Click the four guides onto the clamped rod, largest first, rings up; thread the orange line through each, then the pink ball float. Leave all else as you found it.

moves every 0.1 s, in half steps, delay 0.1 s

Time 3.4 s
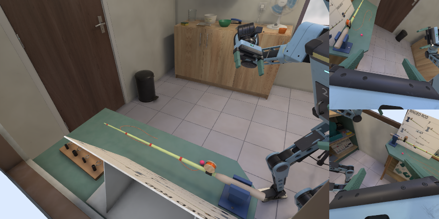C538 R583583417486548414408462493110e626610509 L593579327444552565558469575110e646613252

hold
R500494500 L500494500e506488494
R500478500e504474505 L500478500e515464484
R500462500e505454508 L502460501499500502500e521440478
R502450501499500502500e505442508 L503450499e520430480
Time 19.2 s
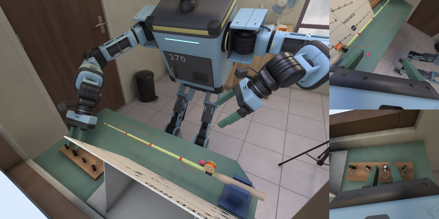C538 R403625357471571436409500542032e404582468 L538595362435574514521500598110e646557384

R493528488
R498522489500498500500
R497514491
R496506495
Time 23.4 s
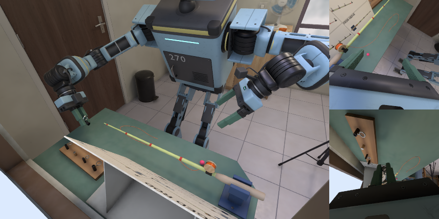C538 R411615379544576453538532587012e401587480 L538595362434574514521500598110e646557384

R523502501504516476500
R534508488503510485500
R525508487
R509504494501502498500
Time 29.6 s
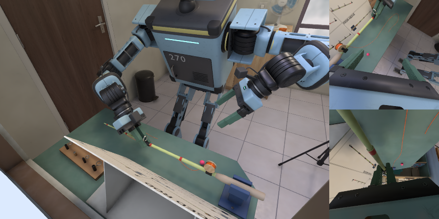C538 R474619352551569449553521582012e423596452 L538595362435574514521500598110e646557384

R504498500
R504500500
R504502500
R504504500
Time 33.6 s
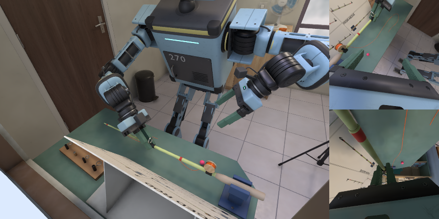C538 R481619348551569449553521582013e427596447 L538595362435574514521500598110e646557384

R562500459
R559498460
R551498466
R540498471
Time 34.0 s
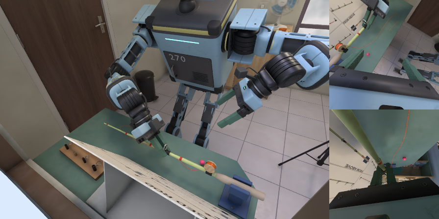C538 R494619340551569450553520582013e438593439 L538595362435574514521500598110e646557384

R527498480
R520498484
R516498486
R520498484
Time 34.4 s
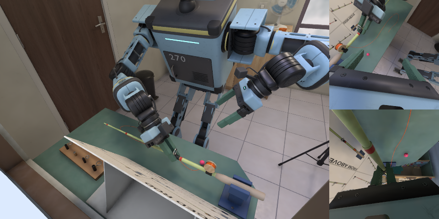C538 R500620336551570450553520582012e444591435 L538595363435574514521500598110e646557384

R521498483
hold
hold
R512498489
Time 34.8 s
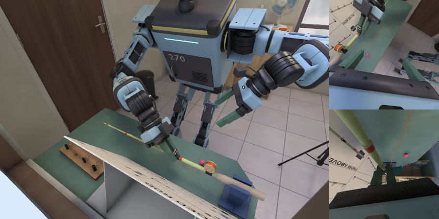C538 R500620336551570450553520582012e445591434 L538595363435574514521500598110e646557383

R504498493
R499498497
R494498501
R494498501
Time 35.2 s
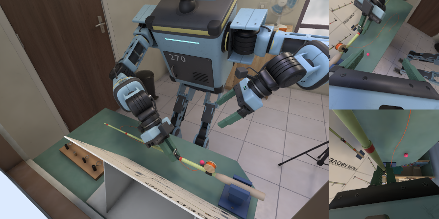C538 R500620336551570450553520582012e444591435 L539595362434574514521500598110e646557384

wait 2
R497498498498500499520
R499498497
hold
R497494498
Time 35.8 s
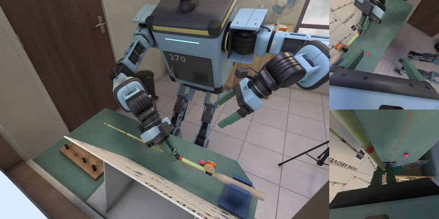C538 R500620336551570449554520582012e444592435 L538595362435574514521500598110e646557384

R488472504
R477450516499496502500
R461444527497490512500
R450456537498484522500
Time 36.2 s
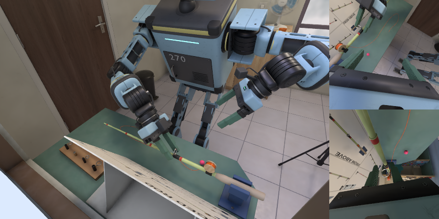C538 R498615337551569449553521582032e441590435 L538595362435574514521500598110e646557384

R446472539496480528500
R446484539495478530500
R447490537495478530500
R447488537495478530500
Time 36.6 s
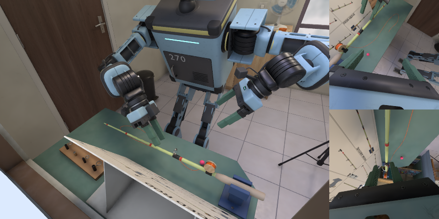C538 R488607344545576452539531587032e431584439 L538595362434574514521500598110e646557384

R449488538495478530500
R447488537495478530500
R448490536495478530500
R448488536495480530500
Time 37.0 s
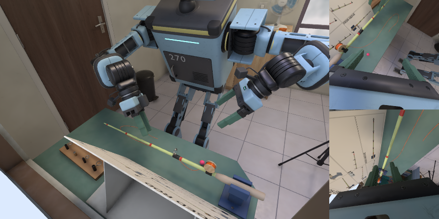C538 R475604353533583456513542590032e422579443 L538595362434574514521500598110e646557384

R448488536497480531500
R449488534497478531500
R449490531495478530500
R449492527495478530500
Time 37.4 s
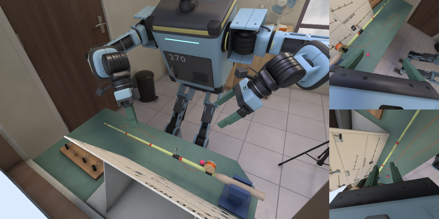C538 R466602360521588457492546589032e415574448 L538595362434574514521500598110e646557384

R450496522495478530500
R451496516495478530500e478476524
R452500512495480530500
R454504508494480532500
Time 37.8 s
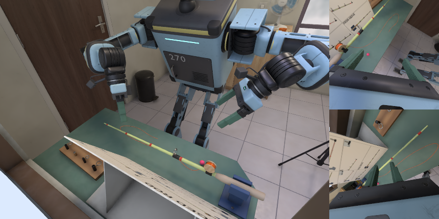C538 R453600366506589455464544582032e410569454 L538595362434574514521500598110e646557384

R456508502495478530500
R457510496495478530500
R457516489495478530500
R460518481494478532500
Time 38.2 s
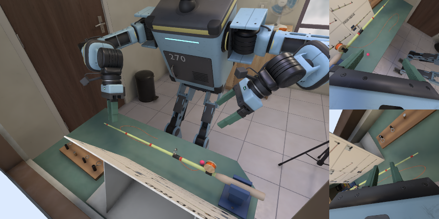C538 R444602367494587451443537573032e407567457 L538595362435574514521500598110e646557384

R461522472494480532500
R463530464495480530500
R467538455495478530500
R469542444495478530500
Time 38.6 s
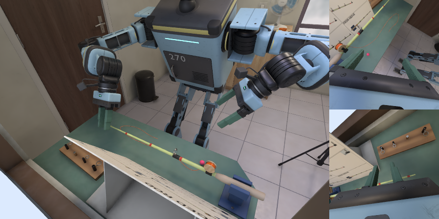C538 R435607361482582446425524561032e407568457 L538595362435574514521500598110e646557384

R472550432493478529500e526514467
R477554425493480529500e534516462
R481548433494482527500
R486536448494486520500
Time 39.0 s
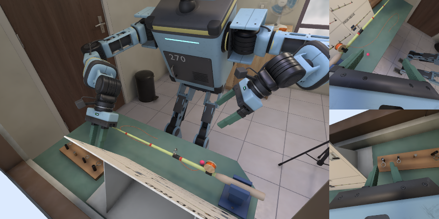C538 R429617347473575439412508548032e413571451 L538595362435574514521500598110e646557384

R491522473496492509500
hold
R500500500
hold
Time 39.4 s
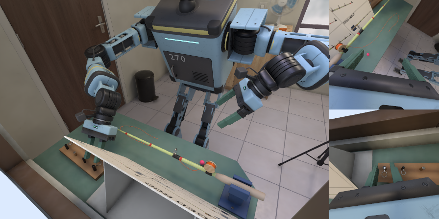C538 R427622340471571436409500541032e417573447 L538595362435574514521500598110e646557384

R501504498
R500518496500500500500
R498532492
R498534489
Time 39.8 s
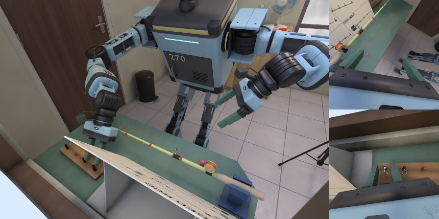C538 R427625340471571436409500541032e417574447 L538595362435574514521500598110e646557384

R498528489
R497522491
R497516491
R499508494
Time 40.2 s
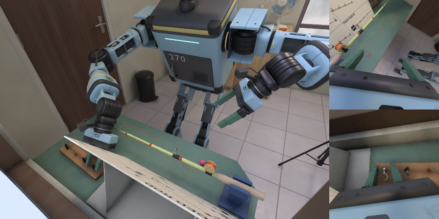C538 R426630337471571436409500542032e420577445 L538595362435574514521500598110e646557384

hold
hold
R500500500500500500468
hold
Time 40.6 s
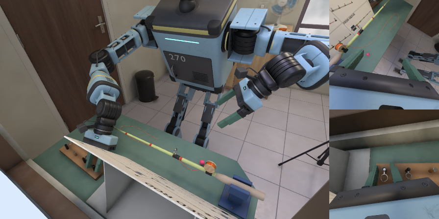C538 R426631337471571436409500541032e421578445 L538595362435574514521500598110e646557384

hold
hold
hold
hold
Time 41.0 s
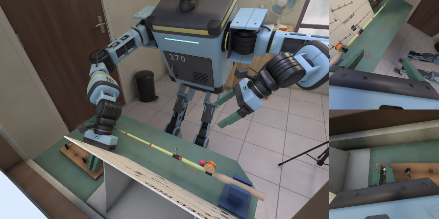C538 R426631337471571436409500541010e421578445 L538595362435574514521500598110e646557384

R500478500
R499454502
R492444516502504494500
R482450536503508488500e463468528
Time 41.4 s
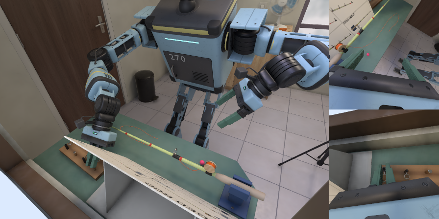C538 R426626337471571436409500541010e419576445 L538595362435574514521500598110e646557384

R471450560504514479500
R463450579506520473500
R459448585505522470500
R460450584506522468500
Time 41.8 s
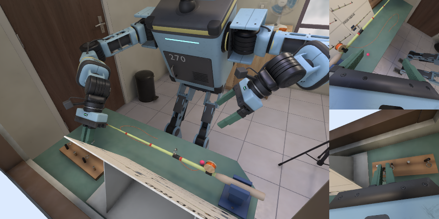C538 R420615349475576440414511550010e409570454 L538595362434574514521500598110e646557384

R466456578508520469500
R472464570508520469500
R477474561508522469500e475484550
R482482553506522468500
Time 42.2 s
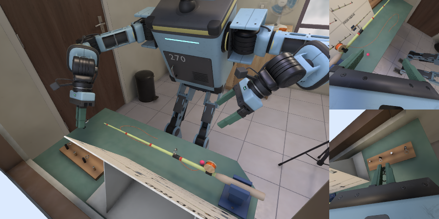C538 R413605367486584447430529565010e400566468 L538595362434574514521500598110e646557384

R488488545505522470500
R492496538507522471500
R497500531508522469500
R499504528506522468500
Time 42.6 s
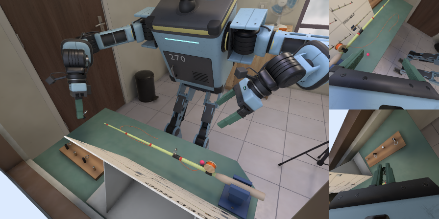C538 R410603376495587452446539575010e397565477 L538595362434574514521500598110e646557384

R499506523505520470500
R503510521505520470500
R506512516505522470500
R508514513507522471500
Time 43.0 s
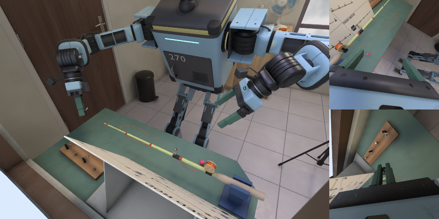C538 R411604382510589455472546584010e396567481 L538595362435574514521500598110e646557384

R508516513507520471500
R510518511505520470500
R511520509505522470500
R509518508505522470500
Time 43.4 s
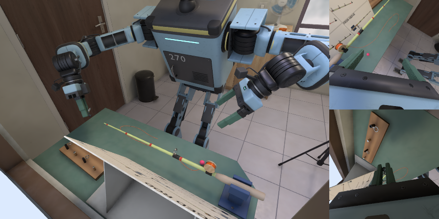C538 R413608384523587457496546589010e395571483 L538595362435574514521500598110e646557384

R511518509505520470500
R511518509505520470500
R509516508505522470500
R509518508505522470500
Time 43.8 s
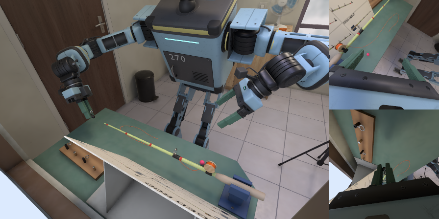C538 R415612386535582455520540589010e395574486 L538595362435574514521500598110e646557384

R512518508505520470500
R512516508506520468500
R513518506506520468500
R515520503506520473500
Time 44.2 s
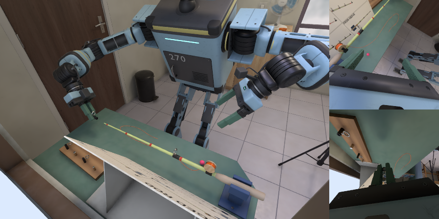C538 R417615387546574452542529586010e396579490 L538595362435574514521500598110e646557384

R526520493503516481500
R531518485501508487500
R522512488502504494500
R508504495
